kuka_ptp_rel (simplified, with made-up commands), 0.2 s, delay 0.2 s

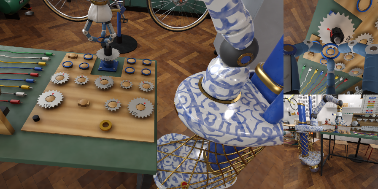R joints 4 34 -36 90 22 63 -124, 500 -240 988, 2 0 -100, 21 98 1, 36, tips 0 -27 132, 22 13 132, -22 13 132. Torso joints 531. Base. Camera 460 484 1401, -15 -69 -71, -99 13 8

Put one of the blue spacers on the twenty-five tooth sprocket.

PTP_REL {A1 -0.07, A2 -0.32, A3 0.06, A4 0.43, A5 -0.12, A6 -0.23, A7 -0.08}
GRIP(21.3)
SET_thumb({thumb_x 0.0, thumb_y -2.0, thumb_z 1.0})
SET_index({index_x 2.9, index_y 2.0, index_z 1.0})
SET_middle({middle_x -3.0, middle_y 1.0, middle_z 0.9})
